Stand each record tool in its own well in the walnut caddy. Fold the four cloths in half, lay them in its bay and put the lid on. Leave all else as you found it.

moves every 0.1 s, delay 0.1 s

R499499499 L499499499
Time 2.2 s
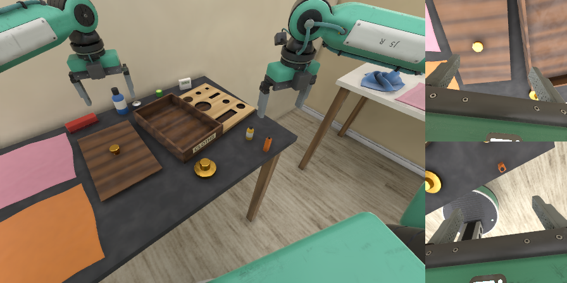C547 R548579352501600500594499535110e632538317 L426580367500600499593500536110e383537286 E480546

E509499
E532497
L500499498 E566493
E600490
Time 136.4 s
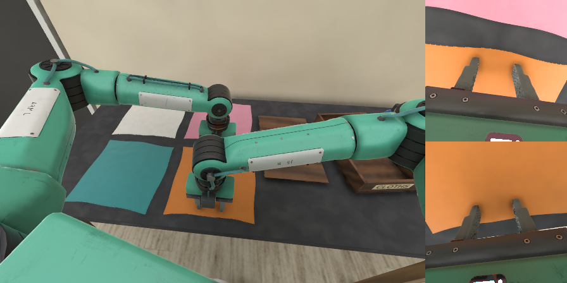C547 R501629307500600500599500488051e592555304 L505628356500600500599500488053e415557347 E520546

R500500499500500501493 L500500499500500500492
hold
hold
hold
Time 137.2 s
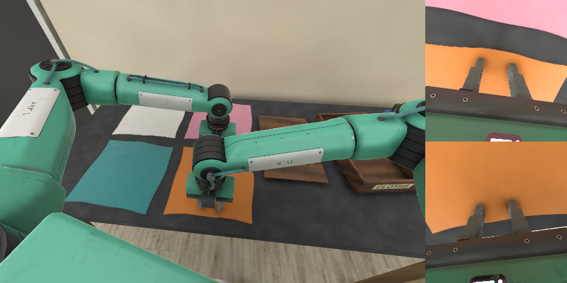C547 R501629307500600500599499488039e592555304 L504628356499600500599500488039e415557347 E520546

R500500499501500501494 L500500499500500500494
hold
hold
hold
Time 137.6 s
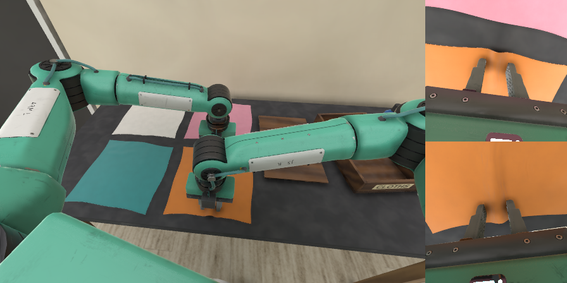C547 R501629307500600500599500488033e592555304 L504628356500600500599500488033e415557347 E520546

R500501499500500500493 L500500499501500500494
hold
hold
hold
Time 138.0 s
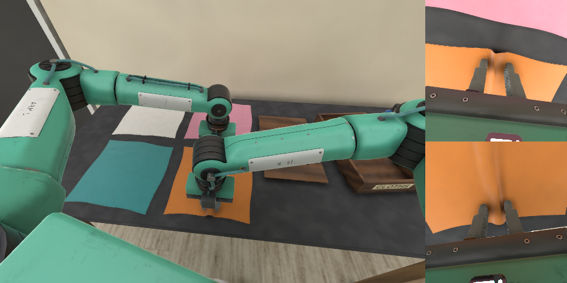C547 R501629307500600500599500488026e592555304 L504628356500600501599500488027e415557347 E520546

R500500499500500501494 L501500499500500500493
hold
hold
hold
R500501499500500500494 L500500499500500500494
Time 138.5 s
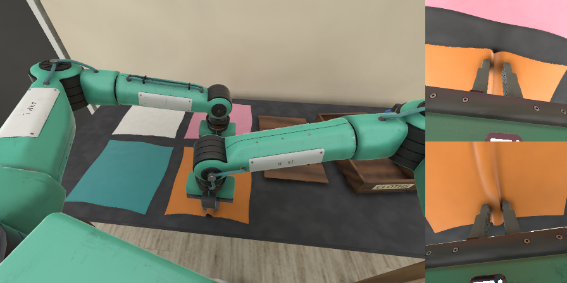C547 R501629307500600500599500488020e592555304 L504628356500600500599500488020e415557347 E520546

hold
hold
hold
R500500499500500500494 L501500499500500500495
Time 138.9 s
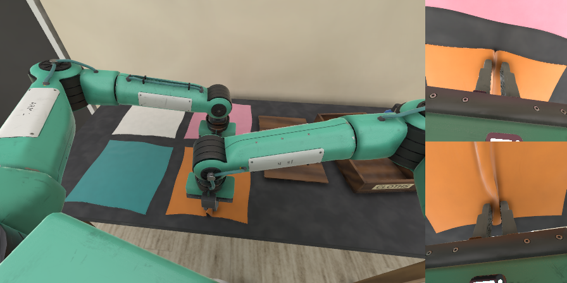C547 R501629307500600500599500488015e592555304 L504628356500600500599500488015e415557347 E520546

hold
hold
hold
R500501498500500501497 L500500499500500500497
hold
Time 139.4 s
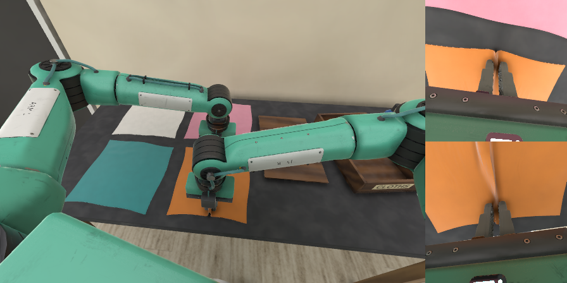C547 R501629307500600500599500488009e592555304 L504628356500600500599500488009e415557347 E520546

R500501498500500500497 L501500499500500500497
hold
hold
hold
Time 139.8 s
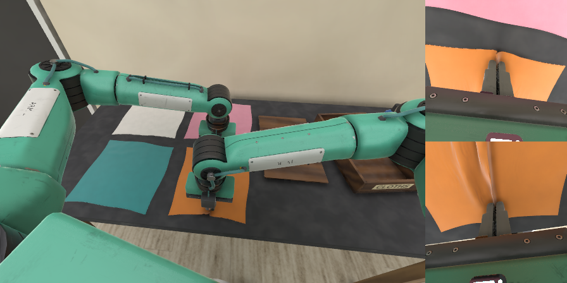C547 R501628307500600500599500488003e592555304 L504628356500600500599500488002e415557347 E520546

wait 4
R500501499 L501499499
R500499499 L501497499
R501495498 L501493499
R501492498 L500489499
R501487498 L500485499
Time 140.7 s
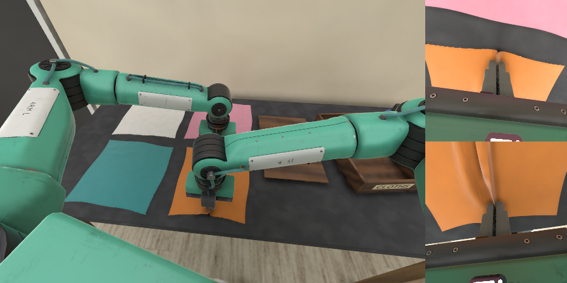C547 R501627307500600500599500488002e592554304 L505627356500600500599500488002e415556346 E520546

R500483499 L501482499
R500479499 L501479499
R501476499 L500477498e499487499
R501474499e502485498 L500474499
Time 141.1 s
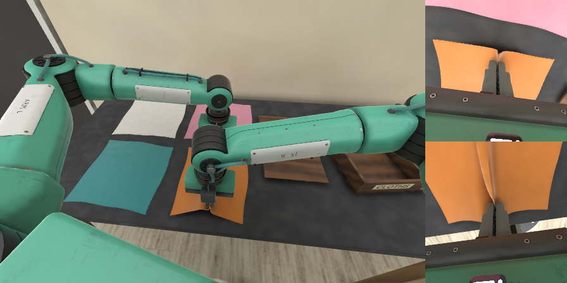C547 R501621307500600500599500488002e592551304 L505621356500600500599500488002e414554346 E520546

R501472499 L501472499
R500471499 L501471499
R500472499 L500472498
R501472499 L500472498
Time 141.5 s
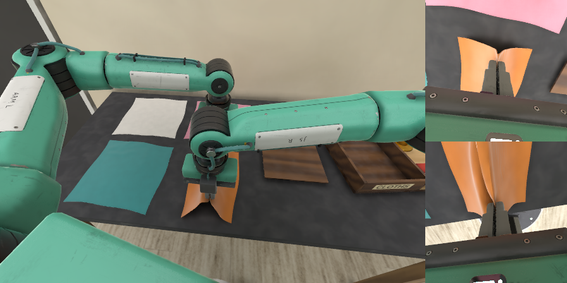C547 R501611307500600500599500488002e593544303 L505611356500600500599500488002e413547346 E520546

R501472499 L500472499
R501472499 L501471499
R500472499 L501471498
R500473499 L501473498
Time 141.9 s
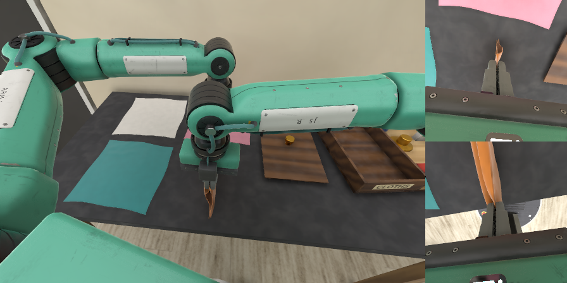C547 R501598307500600500599500488002e593538302 L504598356500600500599500488002e413543345 E520546

R501475498 L501476498
R501478499 L500479499
R501481499 L500481499
R500485499 L500484499
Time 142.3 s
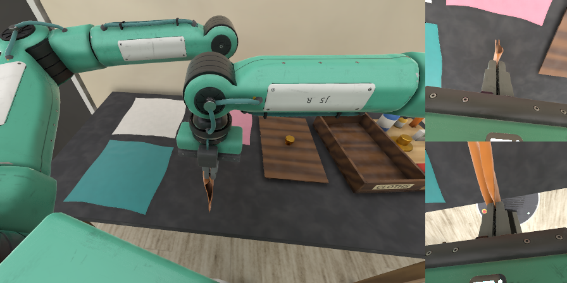C547 R501588307500600500599500488002e594533300 L504588355500600500599500488002e413539344 E520546

R500488499 L501488499
R500492498 L501492498
R501495498 L501494498
R501497499
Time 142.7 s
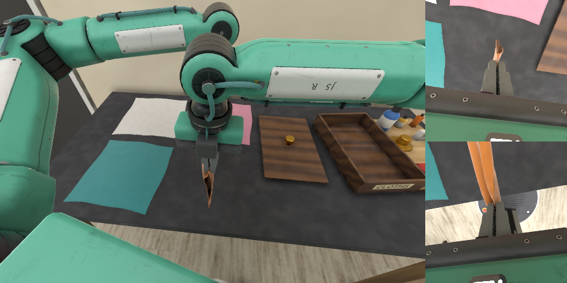C547 R501583307500600500599500488002e593531300 L504583356500600500599500488002e414537344 E520546

hold
hold
hold
hold
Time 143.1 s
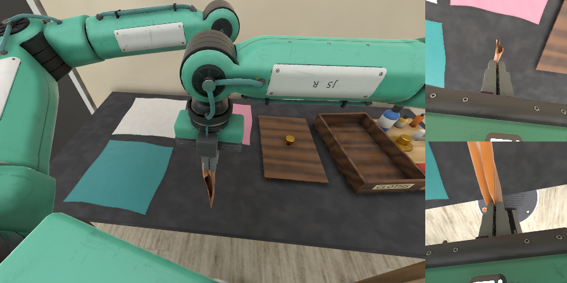C547 R501582307500600500599500488002e593530300 L505582355500600500599500488002e414536344 E520546

hold
hold
hold
hold
B501498500
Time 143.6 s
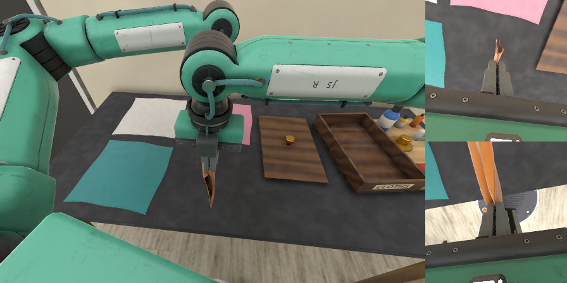C547 R501582307500600500599500488002e593530300 L505582355500600500599500488002e414536344 E520546

B505491500
L501499499 B511480500
B517469501
B522459500
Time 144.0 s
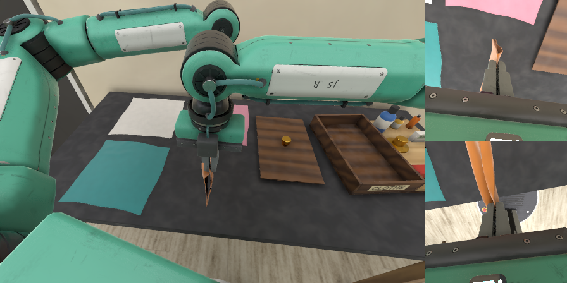C547 R502582307501600500599499488002e593530300 L505582356500600500599500488002e414536344 E520546

B526452500
B529446500
B531442501
B532440501
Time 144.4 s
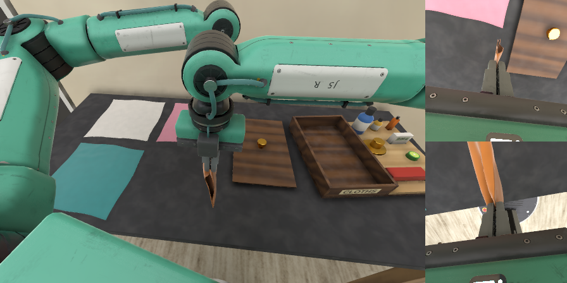C547 R502582307500600500599500488002e591531299 L505582356500600500599500488002e411536344 E520546

B533440500
B531443500
B529447500
B525454500
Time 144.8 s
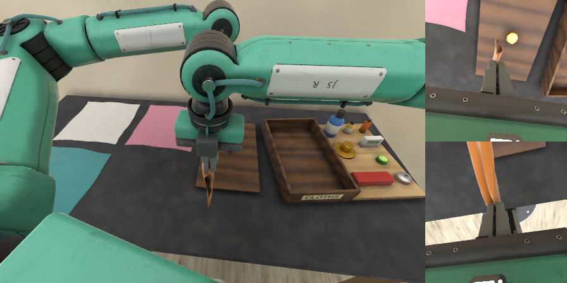C547 R501582307500600500599500488002e590530299 L504582355500600500599500488002e410536343 E520546

B520462500
B515471500
B510482500
hold
